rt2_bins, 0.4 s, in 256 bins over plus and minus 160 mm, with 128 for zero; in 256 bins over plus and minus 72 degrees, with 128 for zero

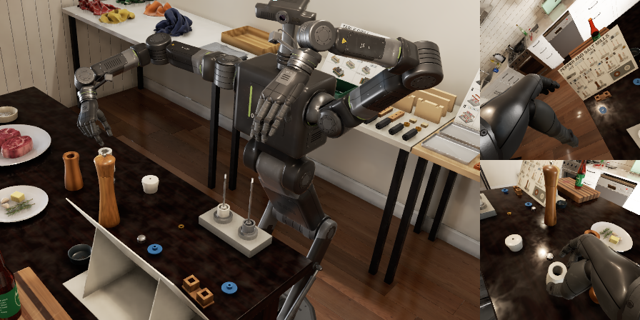R 359 -472 127, -26 43 -87, 85 53 1, 37, tips 15 11 124, 15 82 126, 6 44 74, -10 40 66, -21 39 59. L 397 276 492, 0 0 -100, -100 0 0, 96, tips 15 12 123, 21 -106 124, 4 -106 125, -13 -107 122, -28 -104 102. Base. Camera 1269 932 1056, -65 -56 -52, -68 73 7

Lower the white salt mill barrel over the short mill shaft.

0 129 121 120 128 128 127 156 128 128 128 128 128 128 128 128 128 128 128 128 128 128 128 128 128 128 128 128 128 0 128 128 128 128 128 128 128 128 128 128 128 128 128 128 128 128 128 128
